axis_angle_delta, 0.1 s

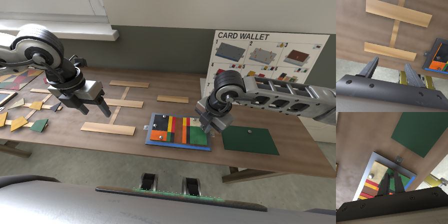R 333 -119 44, 0 0 -100, -75 -66 0, 13. L 315 275 123, 0 1 -100, -3 -100 -1, 72. Base. Head 5 54. Camera 113 7 435, 59 6 -81, 10 -100 0

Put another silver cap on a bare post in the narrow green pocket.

right position: 0.0 0.0 -0.2; rotation: -0.23 -0.47 -0.85 0.1; gripper: 0.0
left position: 0.0 0.0 0.0
base: 0.0 0.0 0.0
head: -0.1 -0.1
